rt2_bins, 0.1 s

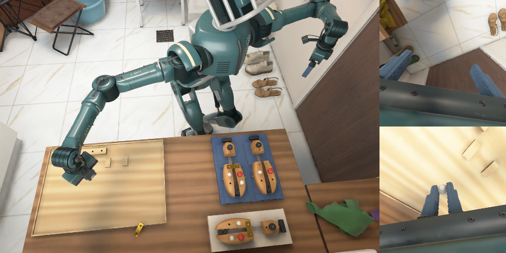R 185 -753 893, -1 -1 -100, -39 92 0, 16. L 318 322 980, -1 0 -100, -39 92 0, 110. Base. Camera 590 -573 1756, -37 28 -89, 57 82 2

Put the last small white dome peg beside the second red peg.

0 128 128 128 128 128 128 255 128 128 128 128 128 128 0 121 118 139
